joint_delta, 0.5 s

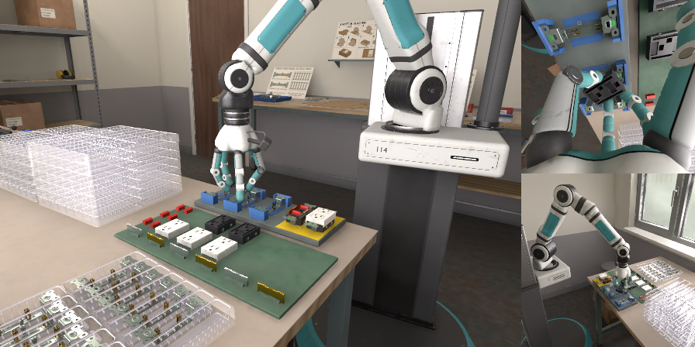R joints 47 24 115 0 42 27, 381 -349 820, 0 0 -100, 27 -96 0, 38, tips 0 -28 147, 109 -35 131, 16 22 147, -15 22 147, -111 -36 130. Torso joints 573. Base. Camera 1071 61 1103, -85 -43 -30, -45 89 0

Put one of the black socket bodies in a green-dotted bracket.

R508492528500480736485t500509496i502499498m495494497r504493497l499500499 B500500500
